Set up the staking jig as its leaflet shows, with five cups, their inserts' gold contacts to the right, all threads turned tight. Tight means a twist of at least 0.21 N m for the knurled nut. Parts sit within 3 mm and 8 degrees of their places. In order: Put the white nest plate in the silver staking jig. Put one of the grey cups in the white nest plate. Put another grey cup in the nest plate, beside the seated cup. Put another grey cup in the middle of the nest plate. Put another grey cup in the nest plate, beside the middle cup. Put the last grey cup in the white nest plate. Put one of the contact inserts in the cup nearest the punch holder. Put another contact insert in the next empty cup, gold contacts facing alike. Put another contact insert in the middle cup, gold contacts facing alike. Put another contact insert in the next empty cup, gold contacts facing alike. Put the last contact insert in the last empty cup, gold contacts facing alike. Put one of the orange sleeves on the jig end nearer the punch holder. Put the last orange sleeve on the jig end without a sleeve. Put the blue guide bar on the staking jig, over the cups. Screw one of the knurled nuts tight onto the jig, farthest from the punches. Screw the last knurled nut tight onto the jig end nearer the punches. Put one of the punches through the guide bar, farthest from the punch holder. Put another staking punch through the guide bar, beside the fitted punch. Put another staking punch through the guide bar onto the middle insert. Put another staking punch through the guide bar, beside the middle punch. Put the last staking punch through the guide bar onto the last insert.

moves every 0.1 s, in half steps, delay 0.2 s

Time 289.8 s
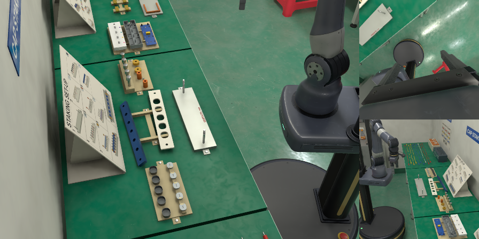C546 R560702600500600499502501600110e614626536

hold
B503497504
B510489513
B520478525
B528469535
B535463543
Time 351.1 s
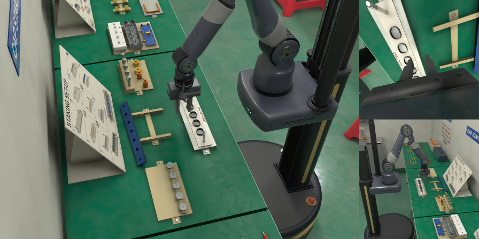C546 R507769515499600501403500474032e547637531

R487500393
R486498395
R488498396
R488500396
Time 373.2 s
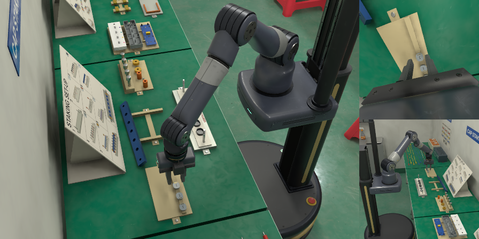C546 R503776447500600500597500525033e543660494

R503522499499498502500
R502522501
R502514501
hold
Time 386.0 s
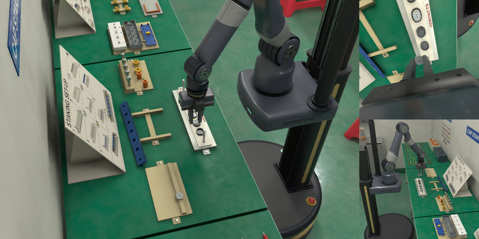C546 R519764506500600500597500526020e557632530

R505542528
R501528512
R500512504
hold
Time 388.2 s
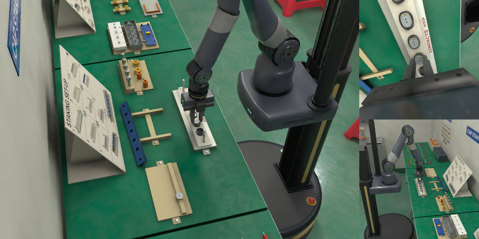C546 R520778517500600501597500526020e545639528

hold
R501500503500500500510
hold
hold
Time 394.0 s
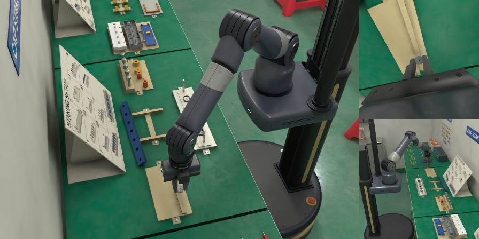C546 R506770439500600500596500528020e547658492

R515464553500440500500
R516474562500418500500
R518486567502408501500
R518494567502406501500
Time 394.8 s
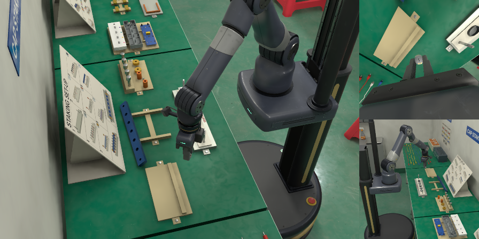C546 R513761464500600499511501599020e554642509

R516498562502402501500
R517498565502400501500
R518500566502402501500
R518500566502402501500
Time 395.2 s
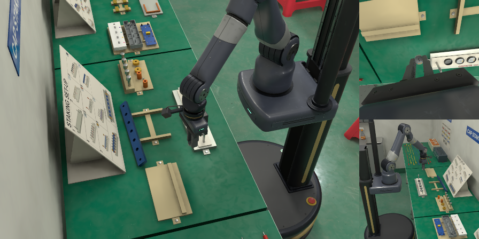C546 R517760477500600499441501581020e556637516

R518500567502402501500
R518504567502404501500
R517512565502410501500
R516520560502418501500
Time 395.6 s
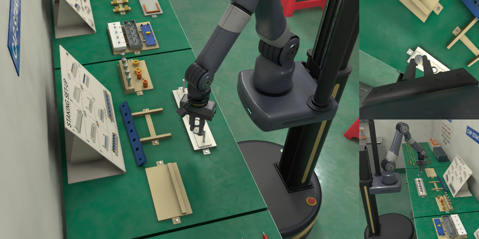C546 R521761492500600499402500519020e559633524

R514532551500444500500
R510542540500472500500
R506546529
R503544517
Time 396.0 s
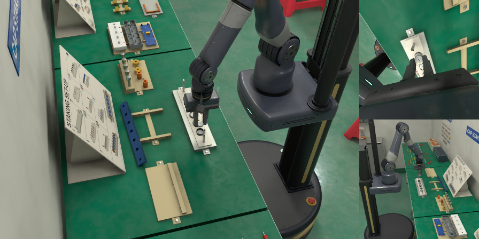C546 R524768503500600499403500476020e556634526

R503528508
R501514503500498500500
hold
hold
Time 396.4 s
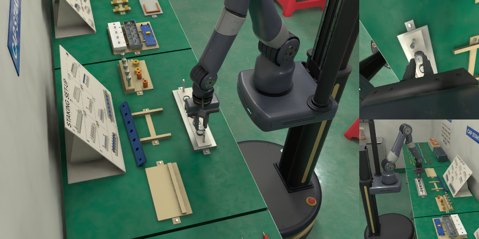C546 R524775505500600500403500474020e551637523

hold
hold
hold
hold
R500500500
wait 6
R500506504
R499510506500498500500
R499512506
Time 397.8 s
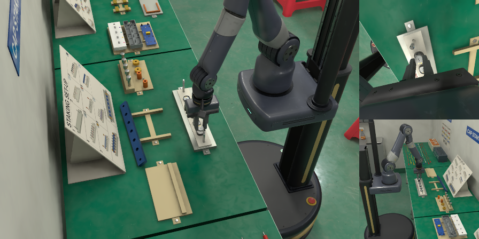C546 R524775505500600499403500474020e550638523

R500510504
R501510503
R502510501
hold
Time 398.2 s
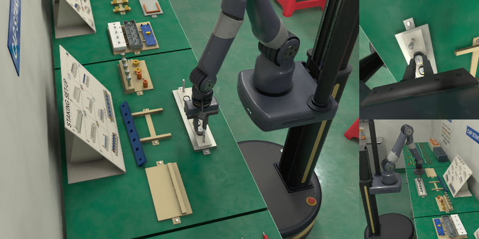C546 R524778506500600500404500473020e548639522

hold
R499498502
hold
R499500502500498500510
hold
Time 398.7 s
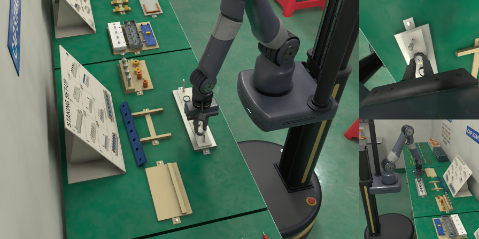C546 R524779506500600500404500473020e547640521

hold
R502498501
hold
hold
hold
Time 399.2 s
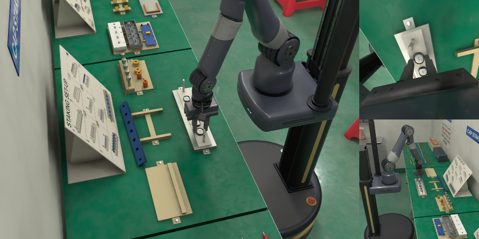C546 R524779506500600500404500472030e547640521

R498482504
R496464509500500500504
R483452527
R465452548500502500500
R449466564
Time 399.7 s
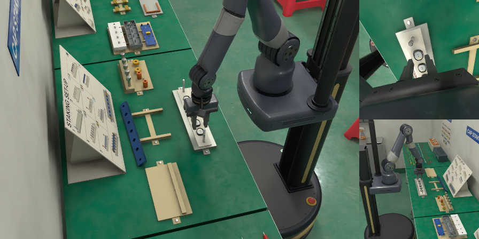C546 R522772508500600500404500472034e551636526

R438484577
R435494585502500501500
R431498589
R432500586
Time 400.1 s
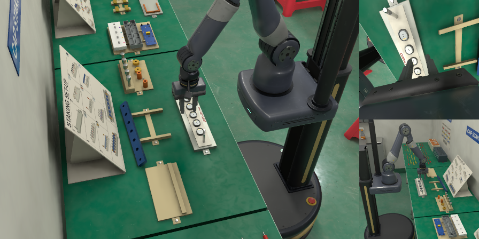C546 R509767524500600499404500473034e549635537

R431500587
R434500586502502501500
R431500587
R432500586
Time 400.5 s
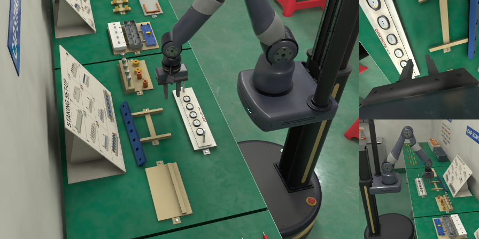C546 R494767543500600499403500474034e541638547

R435500585
R432502586
R435504580
R448508566
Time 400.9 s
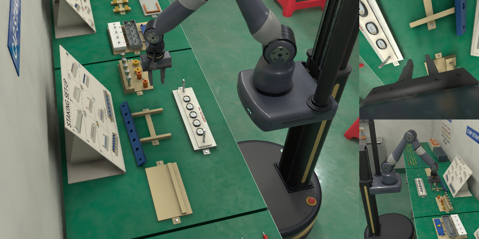C546 R478768562501600499403500474034e533644556

R465512548
R482510525
R491504509
hold
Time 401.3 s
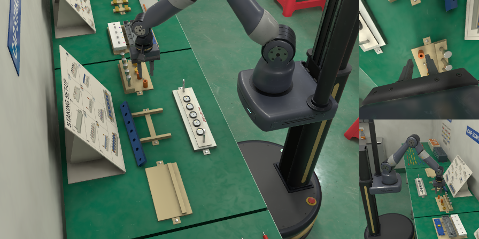C546 R470770573500600499403500474034e528650562

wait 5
R503498499
hold
hold
hold
hold
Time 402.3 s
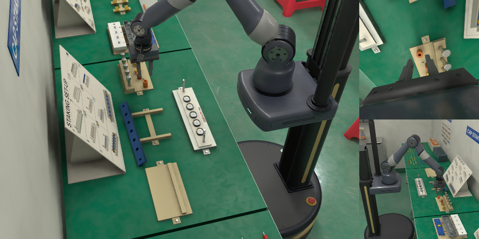C546 R469770573500600500403500474034e528650562

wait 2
R500508500
R499520497502500501500
R499532497
R501538498
R500536500
R500528500
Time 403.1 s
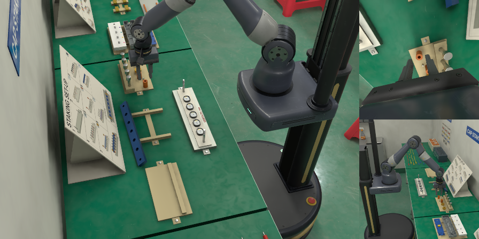C546 R469776572500600500403500474034e524654562

R500514500
R500504500
hold
hold
